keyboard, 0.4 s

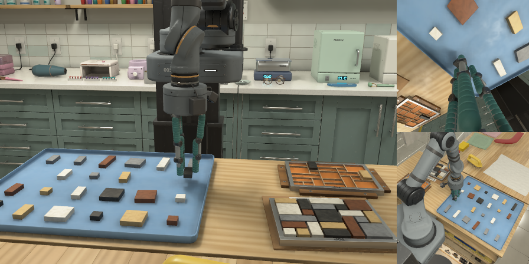R -32 360 873, 0 100 -1, -100 0 4, 31. Base. Camera 406, 0 30 95, 100 0 0

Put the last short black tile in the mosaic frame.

> d54 r24 s7 q14 x31
